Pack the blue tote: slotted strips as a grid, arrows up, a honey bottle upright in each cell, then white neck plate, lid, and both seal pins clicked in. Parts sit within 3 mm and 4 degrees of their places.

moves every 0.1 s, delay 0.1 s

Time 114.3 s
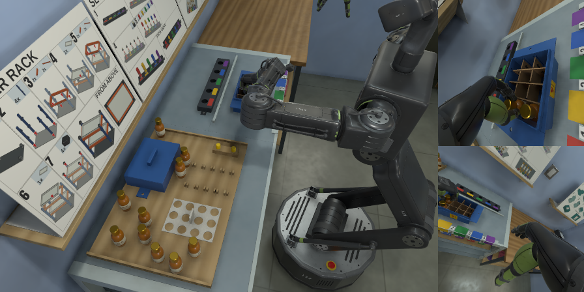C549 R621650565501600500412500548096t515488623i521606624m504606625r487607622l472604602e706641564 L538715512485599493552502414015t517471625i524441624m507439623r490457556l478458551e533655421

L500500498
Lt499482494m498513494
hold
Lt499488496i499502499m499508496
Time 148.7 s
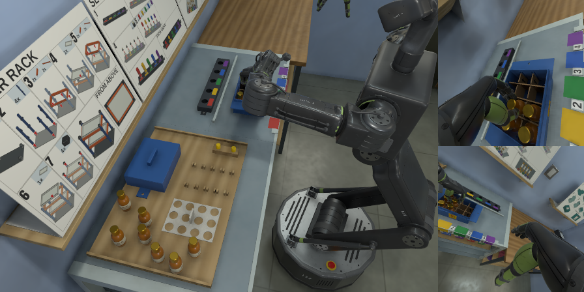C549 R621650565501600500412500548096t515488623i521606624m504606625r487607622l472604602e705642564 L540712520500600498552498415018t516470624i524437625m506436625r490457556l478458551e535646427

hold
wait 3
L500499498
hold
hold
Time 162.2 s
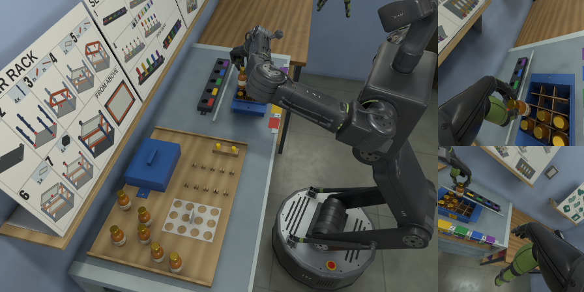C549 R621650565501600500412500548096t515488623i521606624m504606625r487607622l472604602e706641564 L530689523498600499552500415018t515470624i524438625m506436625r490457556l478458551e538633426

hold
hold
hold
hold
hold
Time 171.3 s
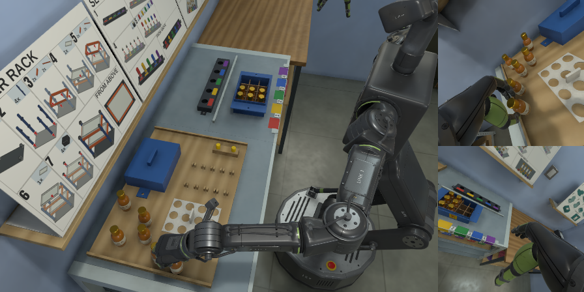C549 R621649564501600500412500548096t515488623i521606624m504606625r487607622l472604602e705642564 L476712337500600500597500477036t515479624i524428625m506427625r490460566l479461559e574657331

Lt500495500i499510500m500505500
L500499501i500505500
Lt500496500i500505500m501505500
Lt500496500i500503500m501505500
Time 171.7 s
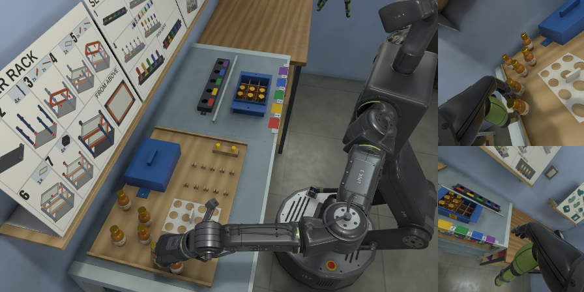C549 R621649564501600500412500548096t515488623i521606624m504606625r487607622l472604602e705642564 L476712337500600500597500477027t515475624i524434625m506432625r490460566l479461559e574657331

Lt500496500m500505500
Lt500496500
Lt500496499i500502499m500502499
Lt501488496i499506498m500506497r500500498l500500498
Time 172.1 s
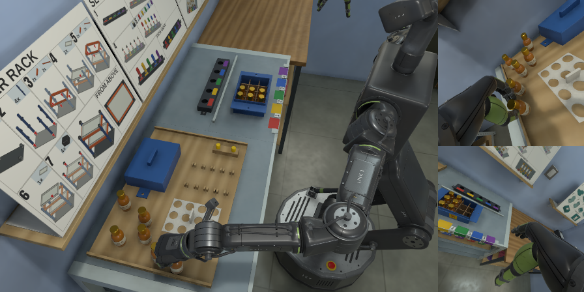C549 R621649564501600500412500548096t515488623i521606624m504606625r487607622l472604602e705642564 L476712337500600500597500477020t515471625i524437625m506436626r490460566l479461559e574657331

Lt501481494i499509497m500509496r500500497
Lt501483494l501500497
Lt501486496i499508498r500500497
Lt501489497i499506498m499507497r500500497l501500498
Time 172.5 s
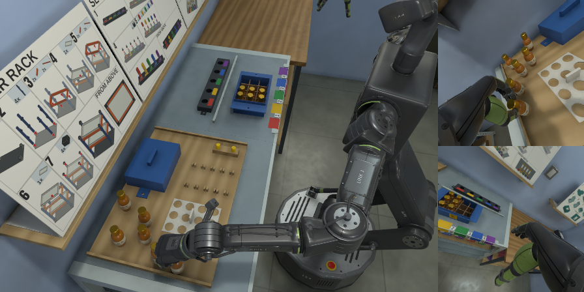C549 R621649564501600500412500548096t515488623i521606624m504606625r487607622l472604602e705642564 L476712337500600500597500477017t516469624i524438625m507436625r490460563l479461557e574657331

Ll500500498
Lt500490498i499505499m499507498r500500497l500500498
L500498501m500506498l500500498
L500488501t500490497r500499497l500499498
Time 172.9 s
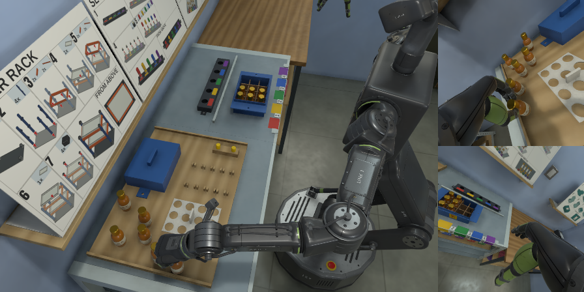C549 R621649564501600500412500548096t515488623i521606624m504606625r487607622l472604602e705642564 L476712337500600500597500477018t515470624i524438625m506436625r490460560l479461554e574657331

L500475501500501501500t500491498i499504499m500505498l500499498
L500461501500503501500t500493498i499503499m500504498l500499498
L501450501500505500500r500499499
L504448510500506500500l500499499
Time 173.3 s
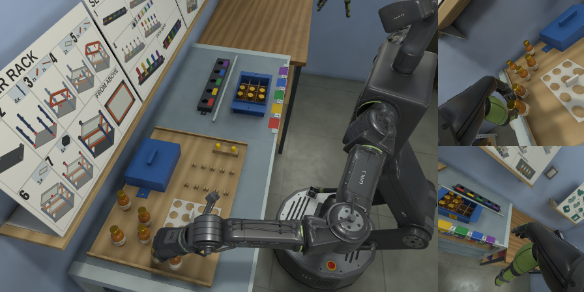C549 R621649564501600500412500548096t515488623i521606624m504606625r487607622l472604602e705642564 L476700337499600500597501474018t515470624i523438625m506436625r490459557l479459552e574657331

L509453522499507500500t500492498i500504499r499499499
L514466534499507500500t500490497i500505498m500505498r499499499e502503500
L519480544500506499500e505506499
L521492549500505499500t501489497m500506498r500498499e506506498
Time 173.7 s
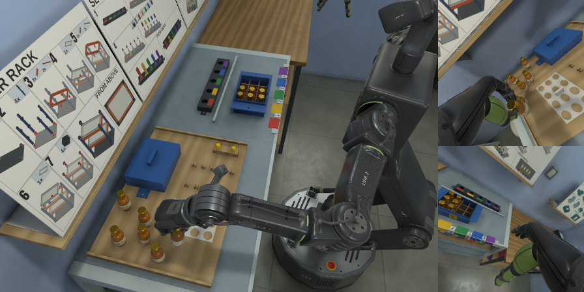C549 R621650564501600500412500548096t515488623i521606624m504606625r487607622l472604602e705642564 L480683348499600500594501465018t515470624i524438625m506436625r490458556l478459551e574656331

L521497551500505500500t501488497i499506499m500507498e505505498
L522500552500506500500t501486496m500508497
L521499551500506499500
L521499552501505499500t501488497m500507498
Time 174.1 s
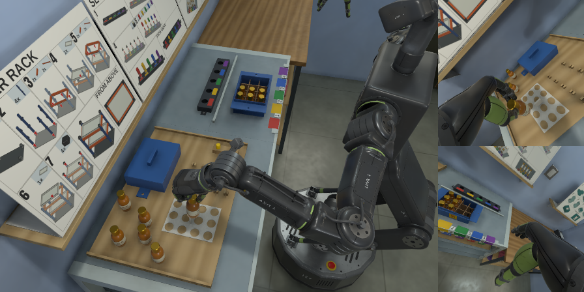C549 R621649564501600500412500548096t515488623i521606624m504606625r487607622l472604602e705642564 L489682369499600499590500457017t515470624i524438625m507436625r490457556l478458551e576659330

L521499552501505500500t501490497i499505498m499506498
L522499552500505500500t500492498i499504499m499505499
L521499551500505500500t500493498i499503499m500504498
L521499551501506500500
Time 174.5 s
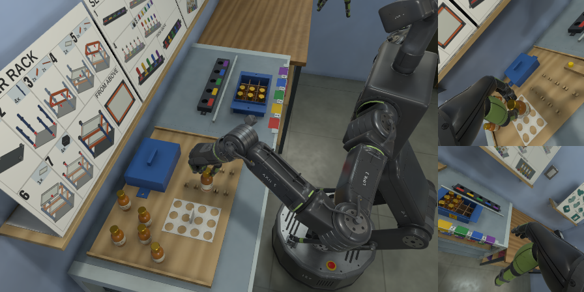C549 R621649564501600500412500548096t515488623i521606624m504606625r487607622l472604602e705642564 L498682392499600499587500451018t515470624i524438625m506436626r490457556l478458551e574657331

L521499550501506499500t500494499r500501501
L521499550500505499500l500500501
L521500551500505500500t501492498
L521499551500506500500e477481519
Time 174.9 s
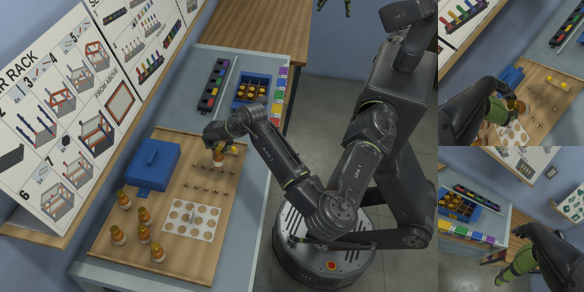C549 R621649565501600500412500548096t515488623i521606624m504606625r487607622l472604602e705642564 L508682416499600499582500443018t515471624i524438625m507436625r490458557l478458552e564650337

Re502498499 L522499551500506500500t501492498e476478522
L522499550500505500500e475477526
L522500550501505500500
L521499550501505500500
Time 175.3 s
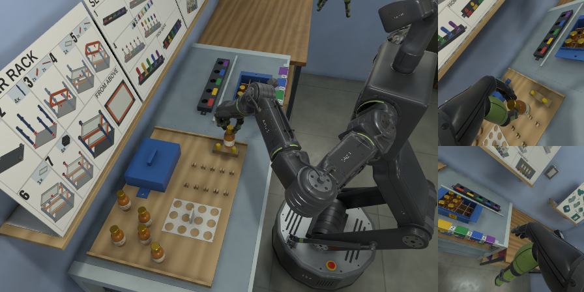C549 R621650565501600500412500548096t515488623i521606624m504606625r487607622l472604602e706642564 L517682438499600499578500437018t515471624i524438625m507436625r490458557l478458552e553641348

L521499551500505500500
L521499550500505499500
L522499550501506499500e480480545
L522499549501506500500e483481547
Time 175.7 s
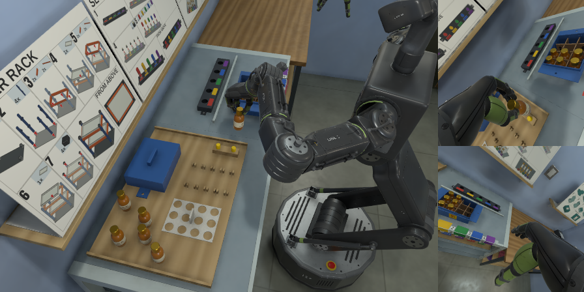C549 R621650565501600500412500548096t515488623i521606624m504606625r487607622l472604602e706641564 L525682457499600499573500432018t515471624i524438625m507436625r490458557l478458552e545635362

L521498549500505501500e485484549
L521499549501505500500e488488551
L522499549501505500500e492490551
L522499549501505500500e495492552
